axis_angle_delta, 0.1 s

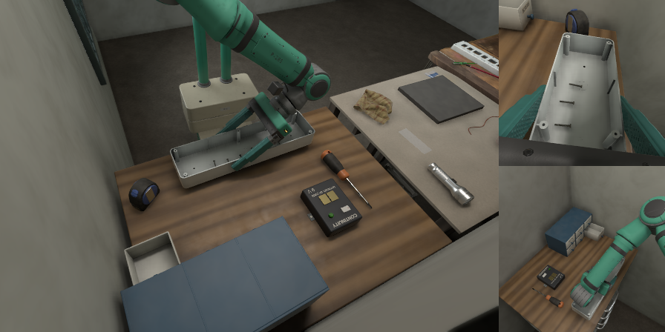R 499 -215 45, 8 -81 -58, -100 -10 0, 102. Camera 955 -360 613, -55 25 -80, 35 94 6

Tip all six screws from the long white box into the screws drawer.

position: 1.0 -0.4 3.5; rotation: 1.00 -0.06 0.00 4.0; gripper: 9.6
